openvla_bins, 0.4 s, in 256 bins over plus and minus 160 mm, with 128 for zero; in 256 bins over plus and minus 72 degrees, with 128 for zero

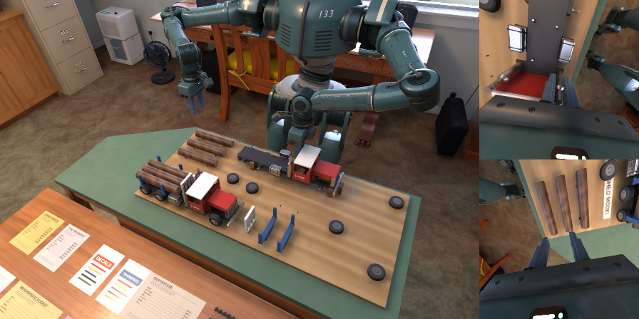R -154 -189 1156, 6 72 69, -48 63 -61, 40. L 205 -27 1089, 6 72 69, 48 -62 62, 14. Base. Camera 845, -6 -72 -69

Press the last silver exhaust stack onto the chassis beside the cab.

128 128 128 128 128 128 92 128 126 126 128 128 128 15 128 128 128
